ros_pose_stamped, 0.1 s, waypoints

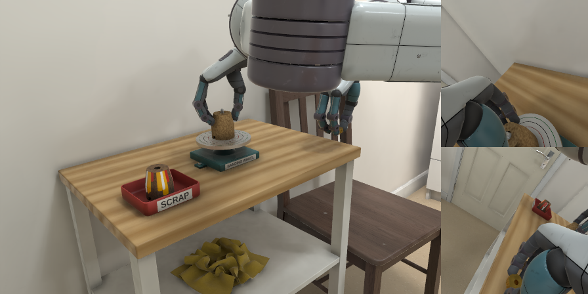R 525 9 63, 1 1 -100, 43 90 1, 19, tips 22 39 153, 30 79 154, 6 78 153. L 776 175 116, 0 0 -100, -74 -67 0, 42, tips 22 -26 153, 30 -88 154, 5 -90 155. Camera 335 946 347, 47 -81 -34, -87 -49 -5
right_pose: {position: {x: 0.5252, y: 0.0090, z: 0.0633}, orientation: {x: 0.221, y: 0.975, z: 0.004, w: 0.002}}
right_gripper: {position: 0.0189}
right_thumb: {thumb_x: 0.0220, thumb_y: 0.0388, thumb_z: 0.1526}
right_index: {index_x: 0.0303, index_y: 0.0786, index_z: 0.1543}
right_middle: {middle_x: 0.0056, middle_y: 0.0777, middle_z: 0.1534}
left_pose: {position: {x: 0.7761, y: 0.1746, z: 0.1157}, orientation: {x: -0.914, y: 0.405, z: 0.002, w: 0.001}}
left_gripper: {position: 0.0419}
left_thumb: {thumb_x: 0.0218, thumb_y: -0.0264, thumb_z: 0.1528}
left_index: {index_x: 0.0302, index_y: -0.0877, index_z: 0.1541}
left_middle: {middle_x: 0.0053, middle_y: -0.0897, middle_z: 0.1545}

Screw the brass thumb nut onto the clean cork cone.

right_pose: {position: {x: 0.5251, y: 0.0091, z: 0.0634}, orientation: {x: 0.223, y: 0.975, z: 0.002, w: 0.002}}
right_gripper: {position: 0.0044}
right_thumb: {thumb_x: 0.0231, thumb_y: 0.0536, thumb_z: 0.1486}
right_index: {index_x: 0.0296, index_y: 0.0677, index_z: 0.1512}
right_middle: {middle_x: 0.0064, middle_y: 0.0748, middle_z: 0.1528}
left_pose: {position: {x: 0.7753, y: 0.1753, z: 0.1097}, orientation: {x: -0.912, y: 0.409, z: 0.002, w: 0.002}}
left_gripper: {position: 0.0279}
left_thumb: {thumb_x: 0.0226, thumb_y: -0.0418, thumb_z: 0.1498}
left_index: {index_x: 0.0297, index_y: -0.0786, index_z: 0.1522}
left_middle: {middle_x: 0.0057, middle_y: -0.0842, middle_z: 0.1532}
